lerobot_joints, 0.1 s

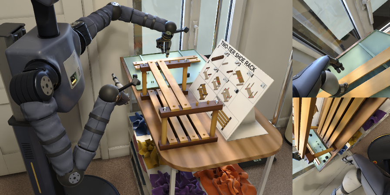R joints 15 12 -42 138 51 -85 132, 275 114 146, -30 95 0, 40 13 -91, 96, tips 15 -12 123, 21 106 124, 4 106 125, -13 107 122, -28 104 102. L joints 106 76 -122 80 63 -90 117, 440 657 64, 0 0 -100, 36 -93 0, 37, tips 15 -21 124, 24 -73 125, 6 -73 125, -10 -40 66, -21 -39 59. Torso joints 687. Base. Camera 524 -968 806, -10 83 -55, 99 12 -1
{"right_j1.pos": 14.6, "right_j2.pos": 11.7, "right_j3.pos": -42.2, "right_j4.pos": 138.3, "right_j5.pos": 51.4, "right_j6.pos": -84.8, "right_j7.pos": 131.6, "right_grip.pos": 100, "right_thumb_x.pos": 15.0, "right_thumb_y.pos": -12.1, "right_thumb_z.pos": 123.1, "right_index_x.pos": 21.1, "right_index_y.pos": 105.7, "right_index_z.pos": 124.2, "right_middle_x.pos": 4.0, "right_middle_y.pos": 106.4, "right_middle_z.pos": 125.3, "right_ring_x.pos": -12.5, "right_ring_y.pos": 106.7, "right_ring_z.pos": 121.6, "right_little_x.pos": -28.2, "right_little_y.pos": 104.4, "right_little_z.pos": 102.2, "left_j1.pos": 105.6, "left_j2.pos": 76.2, "left_j3.pos": -122.3, "left_j4.pos": 79.7, "left_j5.pos": 63.1, "left_j6.pos": -89.9, "left_j7.pos": 117.3, "left_grip.pos": 39, "left_thumb_x.pos": 14.9, "left_thumb_y.pos": -20.6, "left_thumb_z.pos": 124.4, "left_index_x.pos": 23.8, "left_index_y.pos": -73.2, "left_index_z.pos": 125.2, "left_middle_x.pos": 5.9, "left_middle_y.pos": -73.0, "left_middle_z.pos": 125.3, "left_ring_x.pos": -10.0, "left_ring_y.pos": -40.1, "left_ring_z.pos": 66.0, "left_little_x.pos": -21.1, "left_little_y.pos": -38.8, "left_little_z.pos": 59.3, "t1.pos": 686.9, "forward.pos": 0.0, "left.pos": 0.0, "turn_left.pos": 0.0}

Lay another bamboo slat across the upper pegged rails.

{"right_j1.pos": 14.6, "right_j2.pos": 11.7, "right_j3.pos": -42.3, "right_j4.pos": 138.4, "right_j5.pos": 51.4, "right_j6.pos": -84.9, "right_j7.pos": 131.6, "right_grip.pos": 100, "right_thumb_x.pos": 14.9, "right_thumb_y.pos": -12.0, "right_thumb_z.pos": 123.1, "right_index_x.pos": 21.1, "right_index_y.pos": 105.6, "right_index_z.pos": 124.3, "right_middle_x.pos": 3.9, "right_middle_y.pos": 106.3, "right_middle_z.pos": 125.3, "right_ring_x.pos": -12.6, "right_ring_y.pos": 106.7, "right_ring_z.pos": 121.6, "right_little_x.pos": -28.2, "right_little_y.pos": 104.3, "right_little_z.pos": 102.2, "left_j1.pos": 102.7, "left_j2.pos": 75.3, "left_j3.pos": -122.6, "left_j4.pos": 78.8, "left_j5.pos": 63.6, "left_j6.pos": -87.3, "left_j7.pos": 119.1, "left_grip.pos": 39, "left_thumb_x.pos": 15.0, "left_thumb_y.pos": -20.4, "left_thumb_z.pos": 124.4, "left_index_x.pos": 23.8, "left_index_y.pos": -73.8, "left_index_z.pos": 125.2, "left_middle_x.pos": 5.8, "left_middle_y.pos": -72.5, "left_middle_z.pos": 125.4, "left_ring_x.pos": -10.1, "left_ring_y.pos": -40.0, "left_ring_z.pos": 65.7, "left_little_x.pos": -21.6, "left_little_y.pos": -38.8, "left_little_z.pos": 58.5, "t1.pos": 686.9, "forward.pos": 0.0, "left.pos": 0.0, "turn_left.pos": 0.0}
